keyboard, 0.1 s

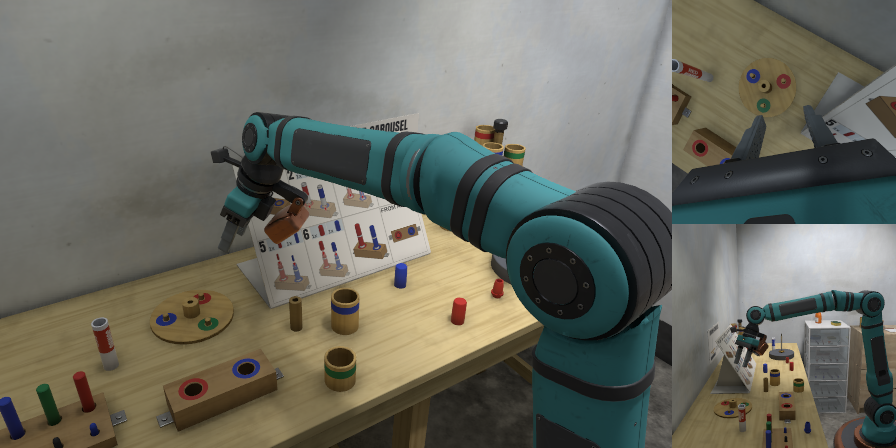R -193 508 861, -40 91 12, 28 0 96, 54. Camera 1483, 0 49 87, 100 0 0

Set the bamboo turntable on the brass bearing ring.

> a19 f18 s4
